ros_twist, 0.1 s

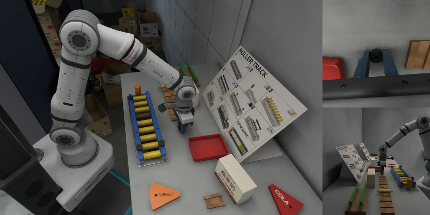R 361 -341 16, 1 0 -100, 62 78 0, 23. Base. Camera -152 -588 683, 60 41 -69, 56 -83 -1

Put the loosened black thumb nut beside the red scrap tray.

twist: {linear: {x: 0.000, y: 0.000, z: 0.000}, angular: {x: 0.00, y: 0.00, z: 0.00}}
gripper: {position: 0.038}
cmd_vel: {linear: {x: 0.000, y: 0.000}, angular: {z: 0.00}}
